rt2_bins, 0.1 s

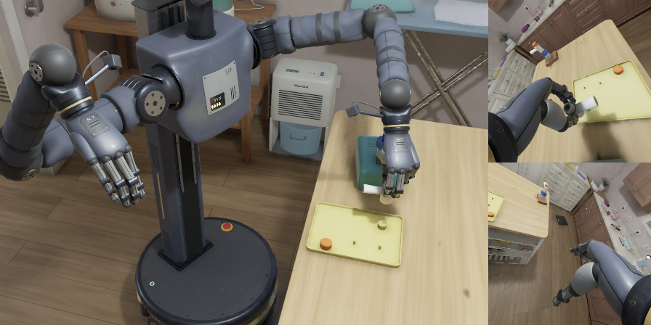R 355 -497 350, 0 0 -100, 100 0 0, 96, tips 15 -12 123, 21 106 124, 4 106 125, -13 107 122, -28 104 102. L 610 65 115, 0 0 -100, -72 69 0, 23, tips 14 -25 124, 24 -62 125, 6 -64 125, -10 -41 57, -22 -41 52. Base. Camera 1016 -874 966, -53 57 -62, 73 68 -1

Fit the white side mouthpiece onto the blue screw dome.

0 128 128 128 128 128 128 0 128 128 128 128 128 128 128 128 128 128 128 128 128 128 128 125 133 133 128 128 142 233 128 128 128 128 128 128 128 128 128 128 128 128 128 128 128 128 128 128
